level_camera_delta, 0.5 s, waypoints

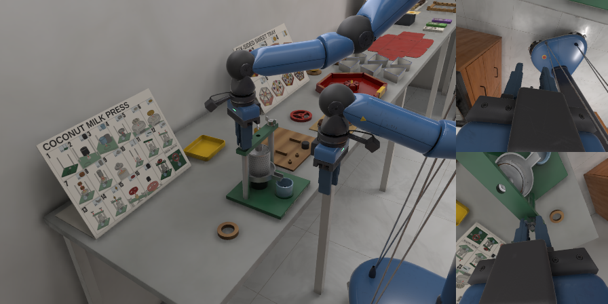R 13 577 956, 0 100 0, 46 0 -89, 16. L 213 607 789, 0 100 0, 57 0 82, 34. Base. Camera 788, -3 54 84, 100 6 0

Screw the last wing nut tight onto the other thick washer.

R500497500500500500534 L501500500 B500500500
